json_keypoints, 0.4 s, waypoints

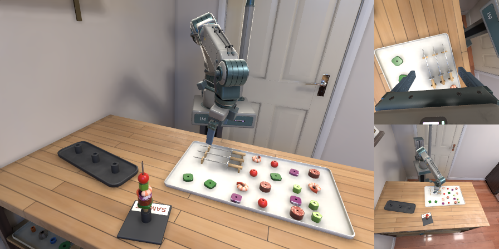R 593 -23 143, -32 -8 -94, -86 45 25, 110. Camera 1259 -88 471, -90 -5 -42, -7 100 3
{"arm": {"points": [631.4, -13.1, 256.8, 648.8, -52.2, 127.2, 537.4, 6.3, 159.7]}}

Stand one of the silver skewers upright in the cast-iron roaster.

{"arm": {"points": [650.0, -13.5, 255.5, 672.2, -19.4, 121.0, 557.2, 24.4, 162.9]}}
